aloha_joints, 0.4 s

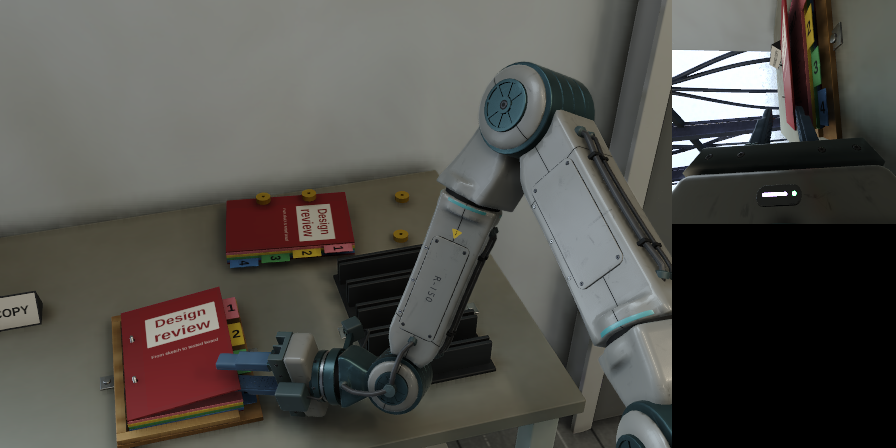R joints 74 63 32 129 143 65 -123, 528 -277 64, 97 -18 -19, -20 -7 -98, 32. Torso joints 470. Base. Camera 319 469 848, 7 -81 -59, -100 -7 -2
[1.298, 1.096, 0.566, 2.250, 2.489, 1.138, -2.148, 0.29, 0.470, 0.000, 0.000, 0.000]

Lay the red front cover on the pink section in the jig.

[1.345, 1.047, 0.527, 2.354, 2.444, 1.177, -2.171, 0.29, 0.471, 0.000, 0.000, 0.000]
